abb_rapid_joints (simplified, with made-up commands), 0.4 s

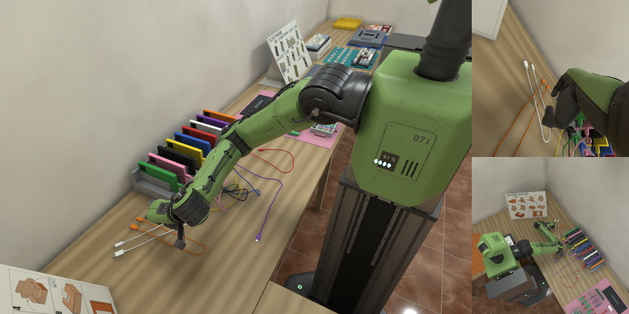R joints -12 48 113 -109 74, 313 -494 84, -31 -21 -93, 30 -95 11, 13, tips 17 27 107, 17 67 108, 6 43 74, -10 40 66. Torso joints 747. Base. Camera 647 9 789, -63 -46 -63, -58 82 -2
MoveAbsJ [-12.4,47.7,113.5,-108.8,73.9], v10, fine, tool0;
g_MoveTo 12.8;
Set_thumb [16.9,27.3,106.6];
Set_index [17.2,67.1,107.5];
Set_middle [6.4,43.3,74.3];
Set_ring [-10.1,40.3,66.1];
Set_torso [747.1];
Set_base [0.0,0.0,0.0];

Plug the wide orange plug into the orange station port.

MoveAbsJ [-7.5,46.6,105.3,-112.7,94.0], v100, fine, tool0;
g_MoveTo 13.0;
Set_thumb [16.9,27.4,106.6];
Set_index [17.1,66.3,106.7];
Set_middle [6.3,43.2,73.7];
Set_ring [-10.1,40.6,65.6];
